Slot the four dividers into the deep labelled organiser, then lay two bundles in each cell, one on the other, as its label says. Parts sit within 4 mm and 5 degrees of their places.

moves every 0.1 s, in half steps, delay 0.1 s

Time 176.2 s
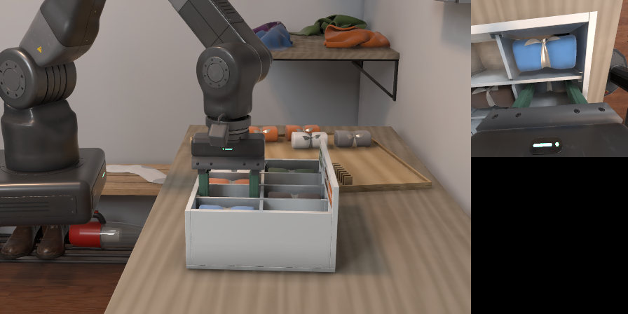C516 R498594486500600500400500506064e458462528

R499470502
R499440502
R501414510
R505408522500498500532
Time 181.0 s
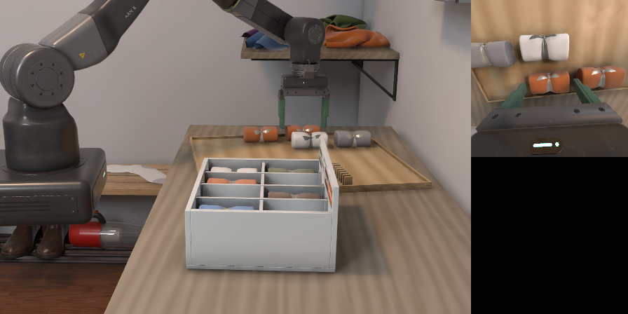C516 R543596641500600500401500490096e473484610

R497506497500500500460
hold
R499498498500500500490
R499500498500500500490
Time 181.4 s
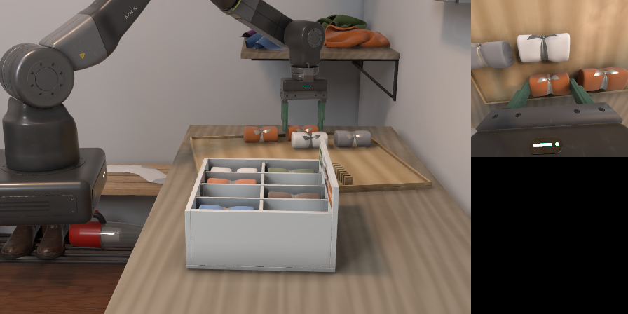C516 R543597640500600500401500490075e473485610

R499500498499500498490
R499500498499500498490
R499500498500500500490
hold
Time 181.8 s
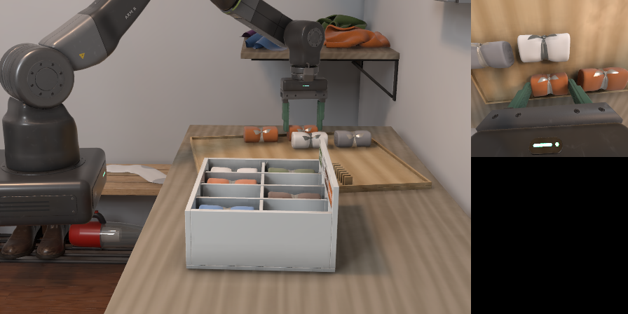C516 R543597640500600500401500490072e473485611

R498500499500500500490
R498500499500500500490
R498500499502500499490
R499500498502500499490
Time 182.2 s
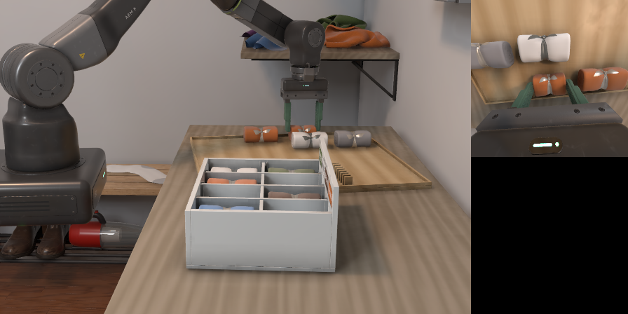C516 R543597640500600500401500490064e473485610

R499500498500500500490
R499484498499500498490
R498460499499500498490
R497430497500500500490
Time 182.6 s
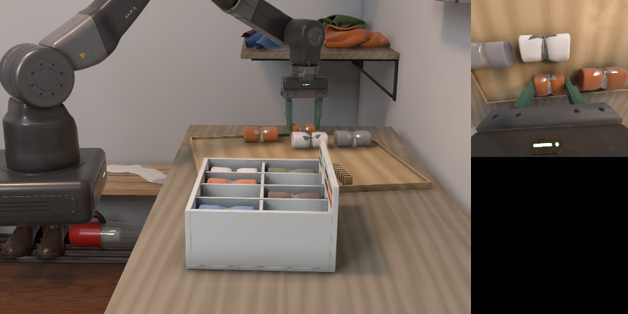C516 R543593640500600500401500490059e472483610

R498408494500500500490
R496410472500500500490
R490432440500502500490
R488456414
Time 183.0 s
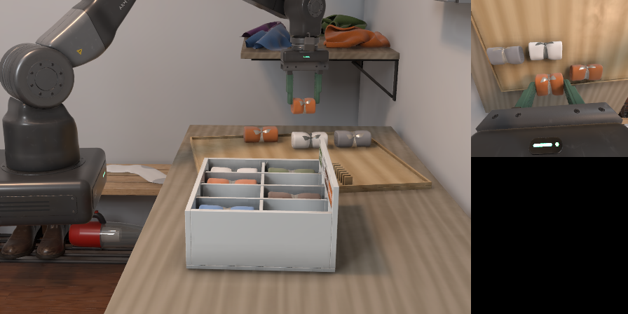C516 R542576634500600500400500490056e467473603

R486474400500502500500
R485484396500504500500
R485488396
R485488396498502501500
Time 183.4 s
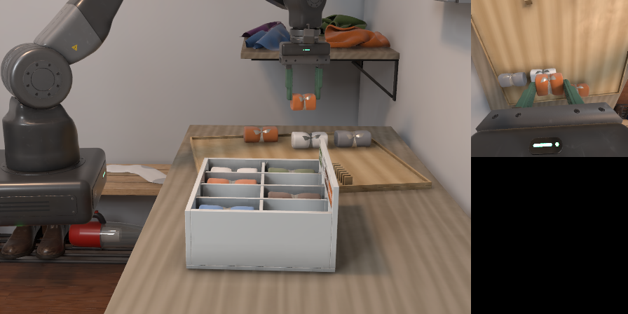C516 R540572612500600500400500492055e463465591

R485486396498502501500
R485486396500504500500
R485486396
R485486396500502500500
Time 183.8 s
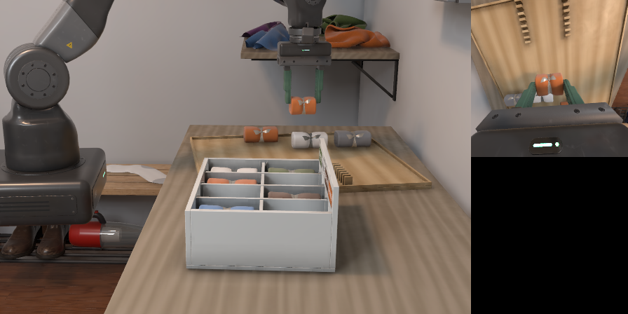C516 R537569589500600500400500494055e460459580

R486486398498504501500
R486488398
R486486398500502500500
R485486396500502500500
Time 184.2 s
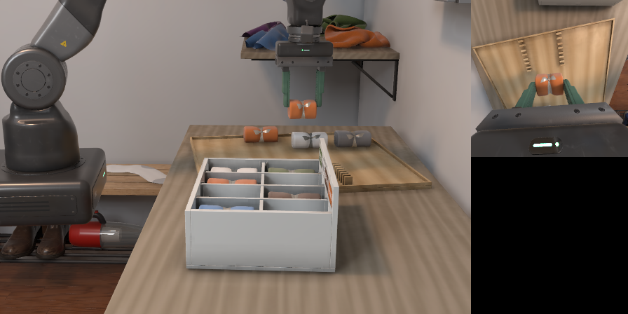C516 R534566566500600500400500496055e457456569

R485486396498504501500
R486488398498504501500
R486488398
R485488396500502500500
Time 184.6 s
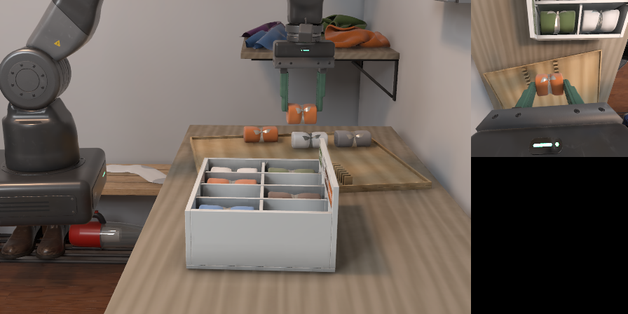C516 R532564543500600500400500499055e456455560

R483490396500504500500
R484494398
R486498398498502499500
R486500398498504499500
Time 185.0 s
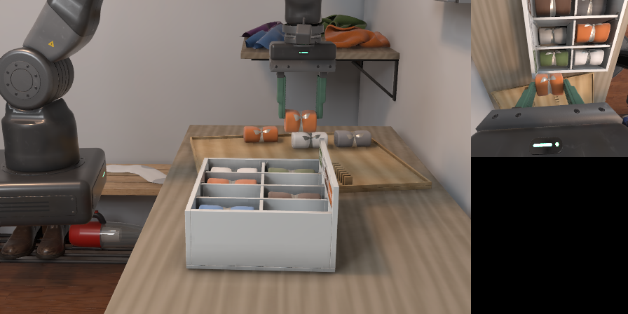C516 R529563520500600500400500501055e456455550

R486500398
R486500398498502501500
R486500398498504501500
R484500398
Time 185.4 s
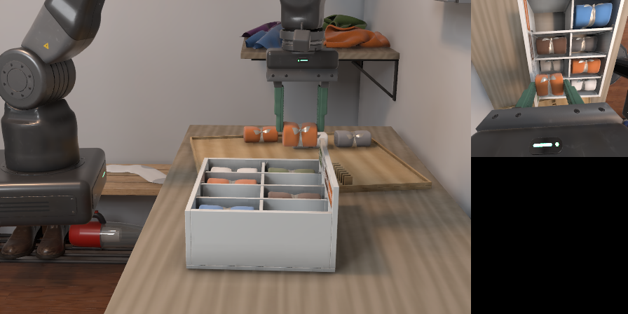C516 R526563497500600500400500503055e458458540

R484498398500502500500
R485500402500502500500
R488500412
R490498432498502501500
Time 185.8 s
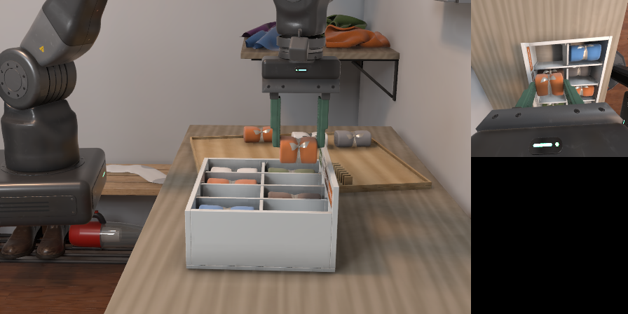C516 R523563475500600501400500505055e460463528

R493496456
R495498476
R497498490
R497498497
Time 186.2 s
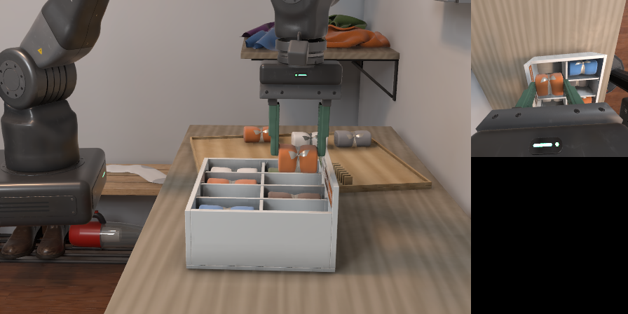C516 R523563468500600500400500505055e461465525

R498498501500502500500
hold
hold
hold
hold
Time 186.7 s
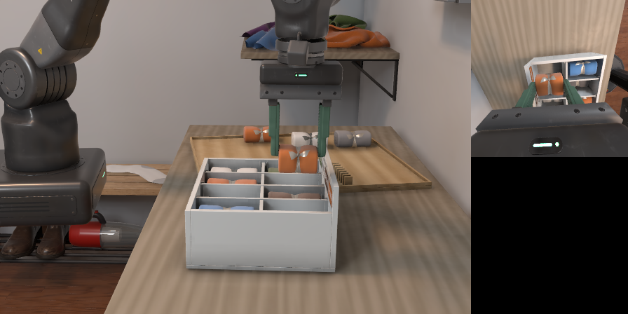C516 R523563468500600500400500506055e461465525

hold
R497498505
hold
R497498505
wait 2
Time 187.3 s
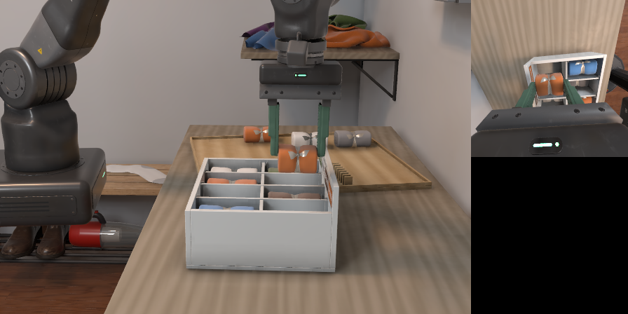C516 R523563469500600500400500506055e461465525

R498522501
R498546499
R498562499
R498566501
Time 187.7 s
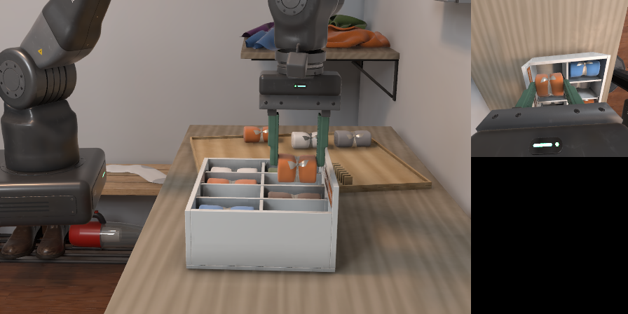C516 R523570468499600500400499506055e464468523

R497562503
R497554503
R499548502
R498546501
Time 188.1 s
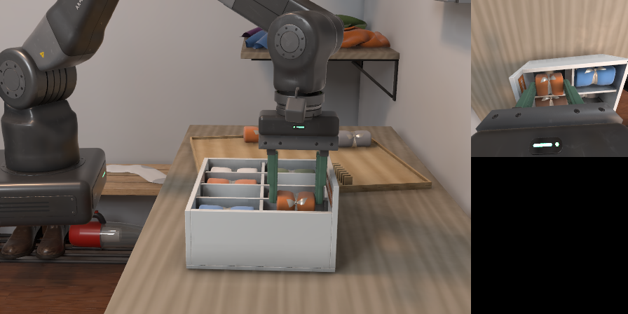C516 R522584468500600500400500506055e468472520

R498538501
R499526502499500498510
R499514502499500498509
hold
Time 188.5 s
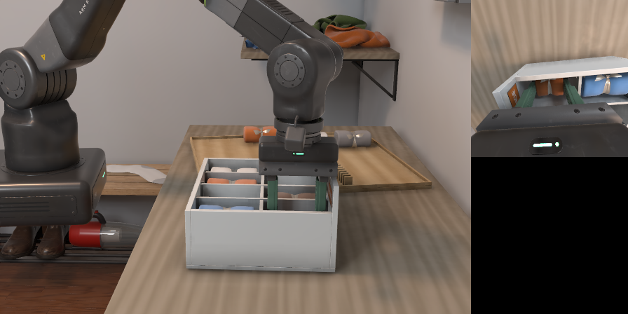C516 R523592469500600500400500506055e470475519

R498498501
hold
hold
hold
